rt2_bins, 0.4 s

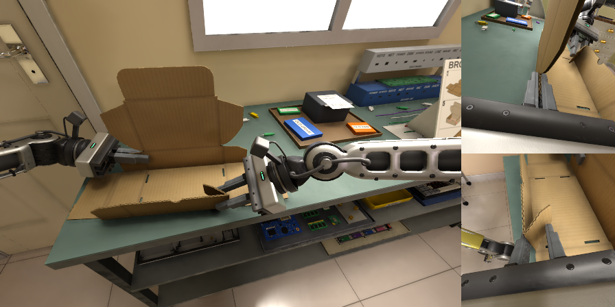R 346 50 812, -7 83 -55, 95 21 21, 25. L 433 256 830, 20 -96 -21, -98 -21 0, 2. Base. Head 6 41. Camera 124 8 1135, 75 8 -66, 10 -99 0

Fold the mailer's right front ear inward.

0 127 128 128 128 128 128 220 128 128 128 128 128 128 255 128 128 128 128 128
